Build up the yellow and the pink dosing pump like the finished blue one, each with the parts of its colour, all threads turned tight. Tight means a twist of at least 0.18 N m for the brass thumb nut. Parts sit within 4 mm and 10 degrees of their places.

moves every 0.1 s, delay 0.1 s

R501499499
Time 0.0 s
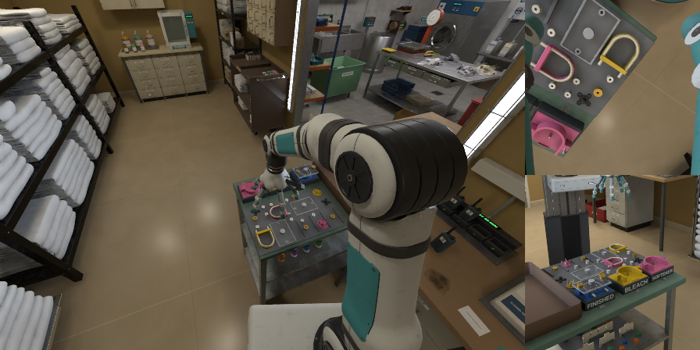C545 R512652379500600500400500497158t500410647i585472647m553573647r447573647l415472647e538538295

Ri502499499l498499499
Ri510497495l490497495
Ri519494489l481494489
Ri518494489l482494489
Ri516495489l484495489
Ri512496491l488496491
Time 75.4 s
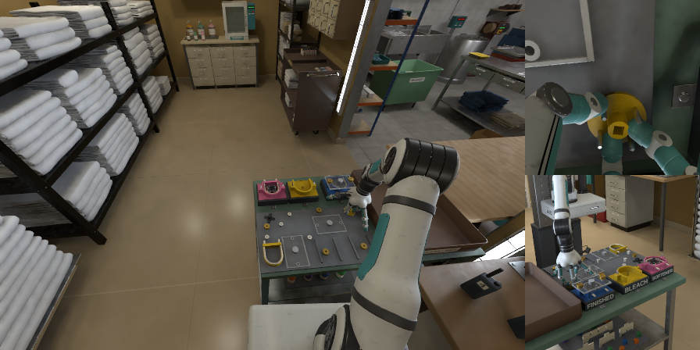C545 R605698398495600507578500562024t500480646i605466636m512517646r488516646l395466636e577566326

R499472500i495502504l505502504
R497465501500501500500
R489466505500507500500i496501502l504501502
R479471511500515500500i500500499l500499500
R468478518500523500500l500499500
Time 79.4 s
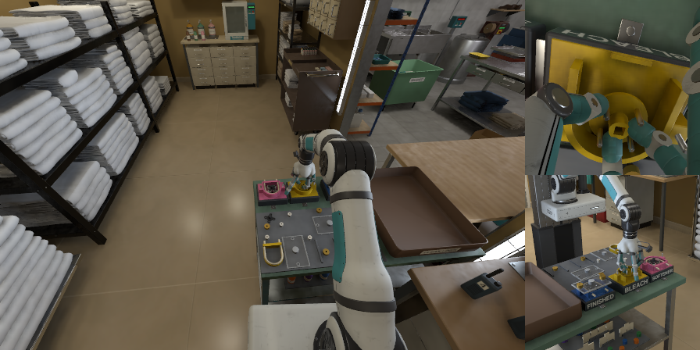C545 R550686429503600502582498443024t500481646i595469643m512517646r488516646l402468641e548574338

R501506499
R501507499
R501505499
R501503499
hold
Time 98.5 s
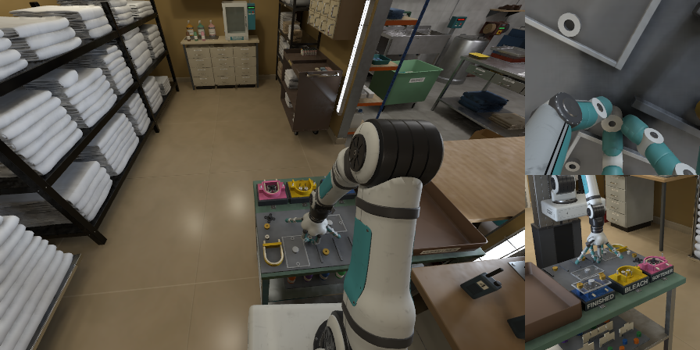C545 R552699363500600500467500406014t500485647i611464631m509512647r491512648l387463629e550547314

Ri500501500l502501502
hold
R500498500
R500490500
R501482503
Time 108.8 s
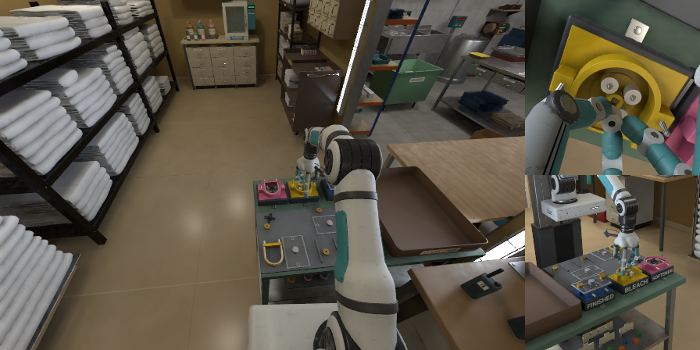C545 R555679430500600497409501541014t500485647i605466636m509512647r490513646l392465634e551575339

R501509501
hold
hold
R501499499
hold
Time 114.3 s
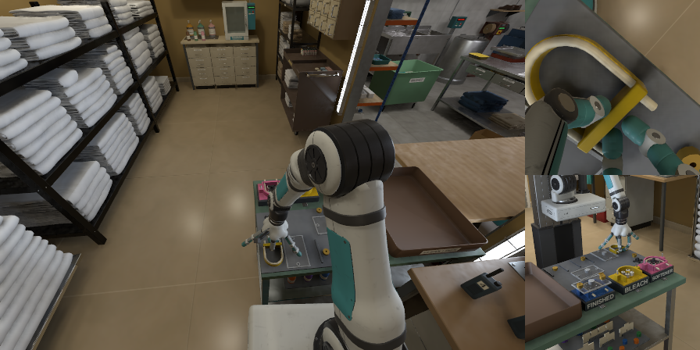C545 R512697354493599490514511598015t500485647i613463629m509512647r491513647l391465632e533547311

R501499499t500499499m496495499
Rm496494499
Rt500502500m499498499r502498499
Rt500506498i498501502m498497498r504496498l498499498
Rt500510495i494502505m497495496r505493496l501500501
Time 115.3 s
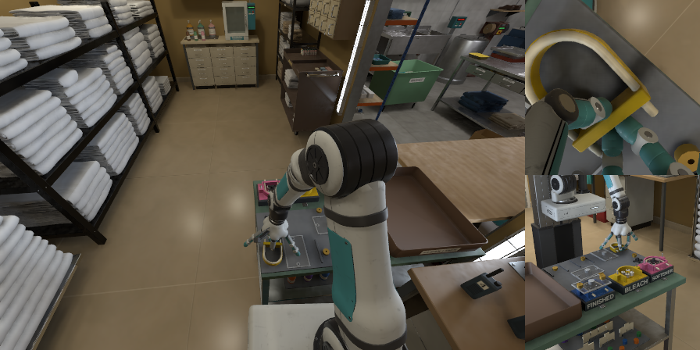C545 R512694355493599490514511598009t500485646i603466637m506508647r493510646l398467638e534546309

R511484522i494502504
R517486533i493502504m496493496
R520486540500499499500i493502504
R521486543
R522486543501499499500i495502502
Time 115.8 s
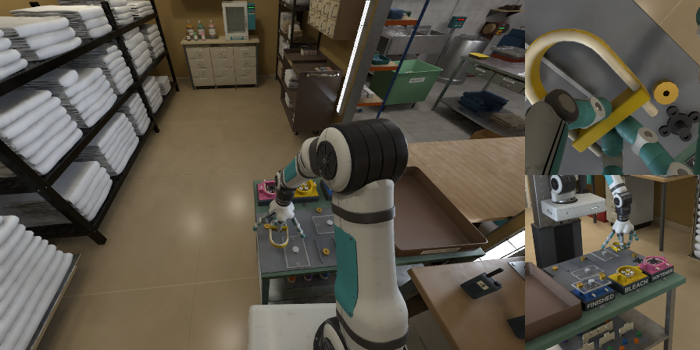C545 R521686374494599490512511599009t500485646i594469643m506508647r493510646l400467640e538548313

R522486543501498499500
R521486543501498499500i497501501
R521486543501498499500
R521485543501498499500
R521485543501498499500
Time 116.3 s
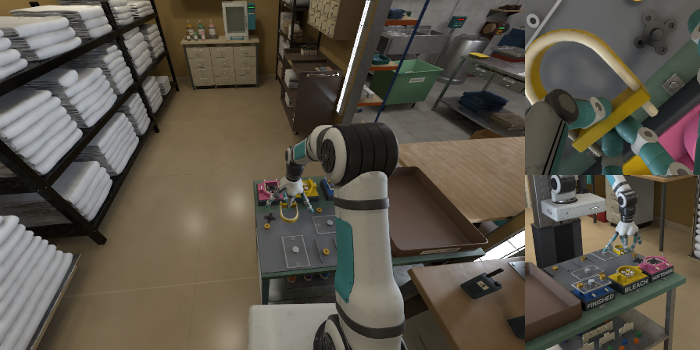C545 R532678398496599491509510599009t500485646i590471644m506508647r493510646l400467640e542555322

R521486543501499499500
R521486543501499499500
R522486543501498499500
R522487543501498499500
R521488542
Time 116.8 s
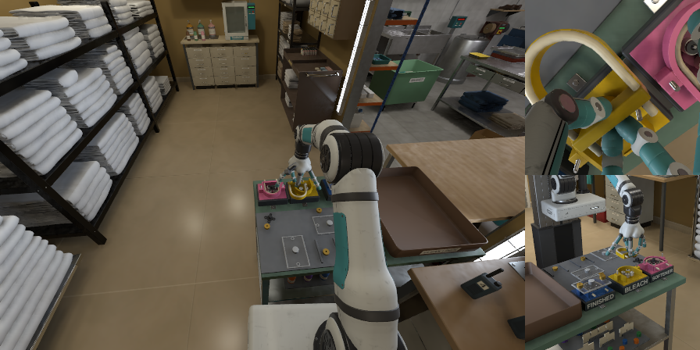C545 R543671423498600491506509599009t500485646i590471644m506508647r493510646l400467640e547568334

R519494538501499499500
R516502533
R511513523
R507521513
R504520506
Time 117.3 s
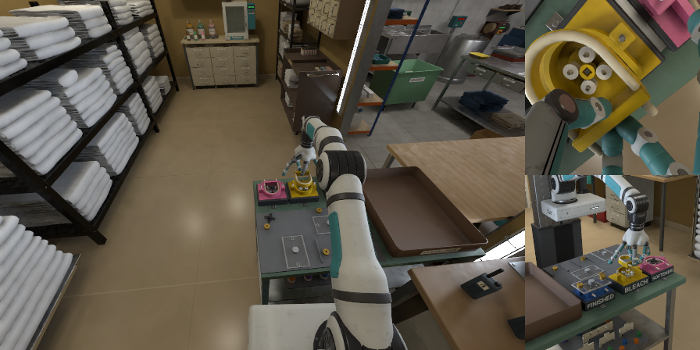C545 R550675439499600491505509600009t500485646i590471644m506508647r493510646l400467640e550588345

R502516503
R502508501
R501502499
hold
hold
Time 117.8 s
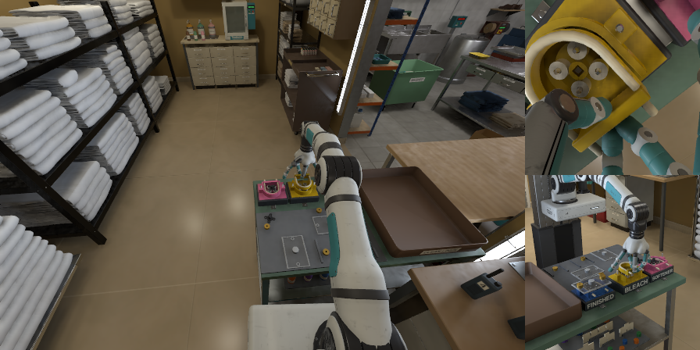C545 R551680440499600492505508600009t500485646i590471644m506508647r493510646l400467640e550591346

R500501499499498502500
R500503499499496504500
R501504499499497503500m497492495r503494496
R501502498
R501501498
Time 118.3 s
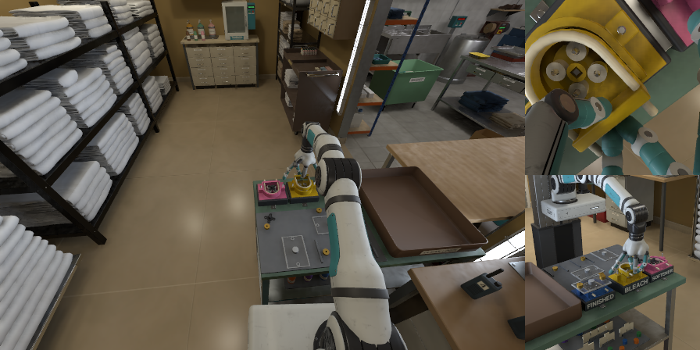C545 R551682440496599490501510600009t500485646i590471644m506508647r493510646l400467640e551594347

R502500499
R502501499
R500501498t500509495m497493496r503494497
hold
hold
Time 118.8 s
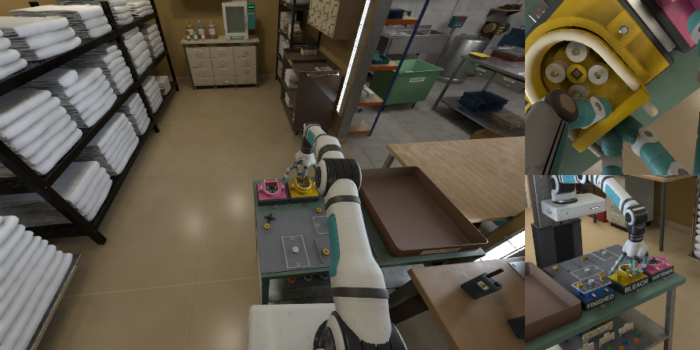C545 R551683440496599490501510600009t500485646i590471644m506508647r493510646l400467640e551594347

hold
R501505498
R501511498
R501512498
R501508499
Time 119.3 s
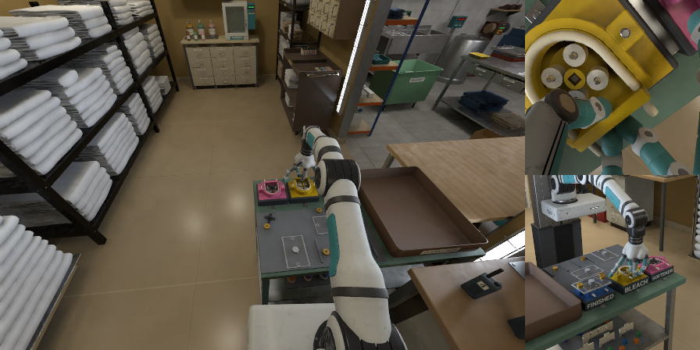C545 R551686439496599490501510600009t500485646i590471644m506508647r493510646l400467640e551595347

R500504499
hold
hold
R501499498
hold
Rt500507496m498495497r502495497
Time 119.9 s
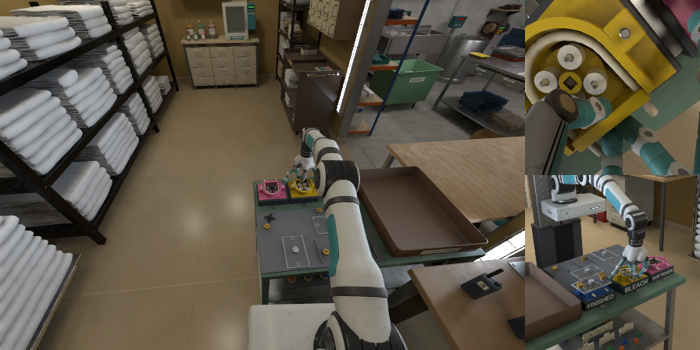C545 R551688439496599490501510600009t500485646i590471644m506508647r493510646l400467640e551596348

Rt500502499m499498499r501498499
Rt500499500m500501500r500501500
hold
Rt500499500m501501500r499501500
hold
Rt500497500m502502500r498502500
hold
Ri504499498m502503500r498502500l498499498
Rt500500499i512496493m503504500r499502500l494498495
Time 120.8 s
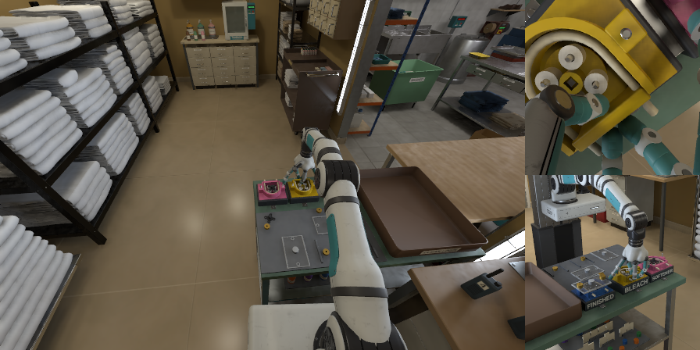C545 R551688439496599490501510600017t500481647i590471644m508511647r490513646l400467640e551596348

R501496499t500501500i513496493m503504500r499502500l494498496
R501485499i511496493
R500472499i510497493l491497492
R499466496i509497493l491498493
R496467493500498500500t500499500i507498494l493498494
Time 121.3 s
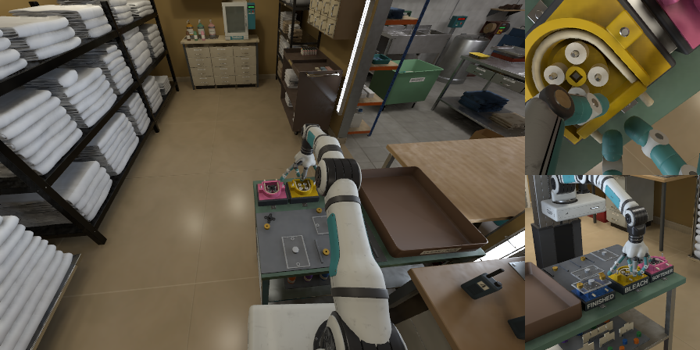C545 R551680439496599491501510600021t500481647i606465635m511515647r489515646l393465634e551590346

R490476485500494500500i504499496
R483487477501491500500l498499498
R476498469502485500500i502499498
R470506463502480500500
R469510461502476499500
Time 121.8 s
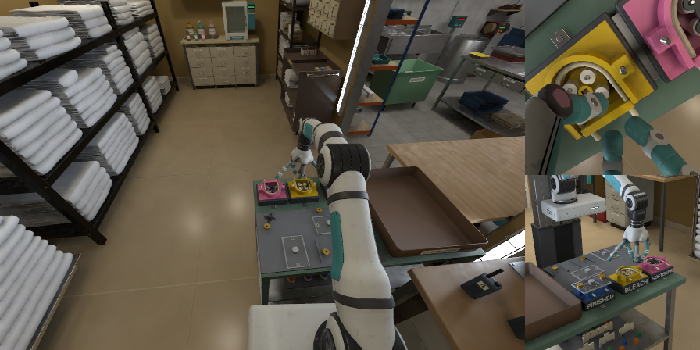C545 R541673428497600492482507598022t500480647i612464629m511515647r489515646l387463629e545571336

R469512461502474499500
R470513461503473500500
R470513460503473501500
R470513460502475501500
R470513461502477501500
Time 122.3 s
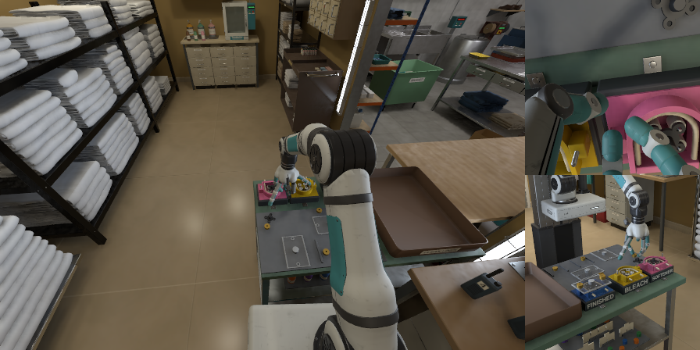C545 R524680406501600497436503577022t500480647i613463629m511515647r489515646l387463629e537558325

R472513464502480501500
R475513467501485501500
R482513475500491501500
R489512485
R495507493
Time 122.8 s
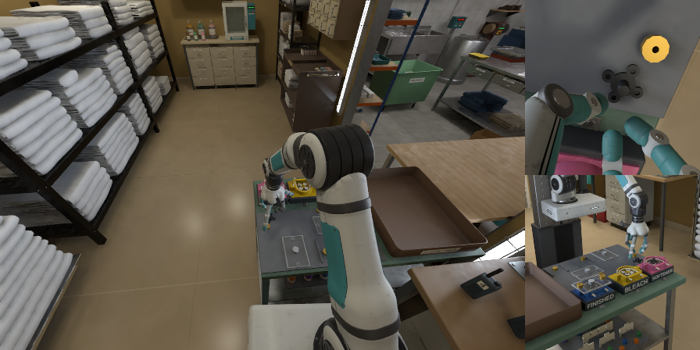C545 R511688390500600500417500556022t500480647i613463629m511515647r489515646l387463629e531554320

hold
hold
R502499499
R502501499
R501511498500499500500
